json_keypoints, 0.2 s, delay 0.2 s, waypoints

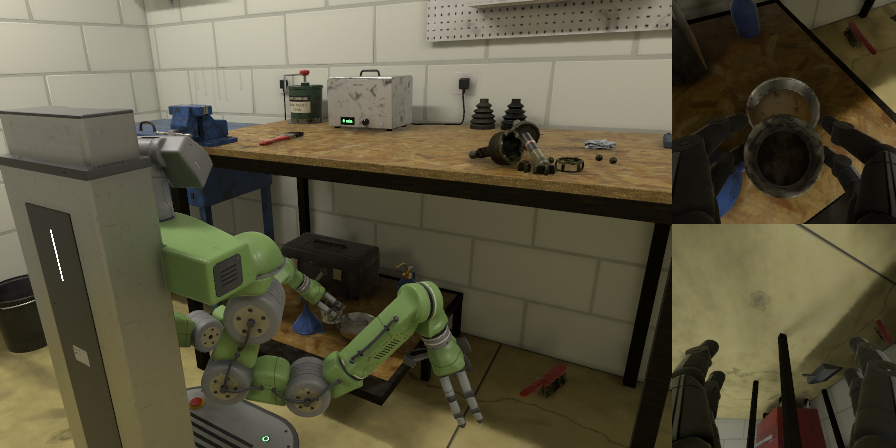R 321 -566 248, 23 -35 -91, 90 42 7, 126, tips 18 -74 147, 18 74 147, -18 74 147, -18 -74 147. L 667 3 139, 61 -35 -71, -50 -87 0, 72, tips 18 44 147, 18 -44 147, -18 -44 147, -18 44 147. Camera -532 -799 942, 79 52 -33, 54 -84 -3
{"right": {"points": [293.0, -523.3, 356.9, 255.1, -596.6, 243.2, 387.0, -534.6, 253.2], "thumb": [18.4, -73.9, 146.7], "index": [18.4, 73.7, 146.7], "middle": [-18.4, 73.7, 146.7], "ring": [-18.4, -73.7, 146.7]}, "left": {"points": [593.7, 45.4, 223.3, 644.3, -36.9, 138.7, 690.2, 42.9, 138.5], "thumb": [18.4, 44.1, 146.8], "index": [18.4, -43.9, 146.8], "middle": [-18.4, -44.0, 146.7], "ring": [-18.4, 44.3, 146.6]}}

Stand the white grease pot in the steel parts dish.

{"right": {"points": [292.9, -523.6, 356.6, 255.0, -597.0, 242.9, 387.0, -535.0, 252.8], "thumb": [18.4, -73.8, 146.7], "ring": [-18.4, -73.6, 146.7]}, "left": {"points": [628.2, 27.0, 215.2, 678.9, -55.3, 130.6, 724.7, 24.3, 130.4], "thumb": [18.4, 43.9, 146.8], "index": [18.4, -43.7, 146.8], "middle": [-18.4, -40.1, 146.4], "ring": [-18.4, 39.3, 146.5]}}
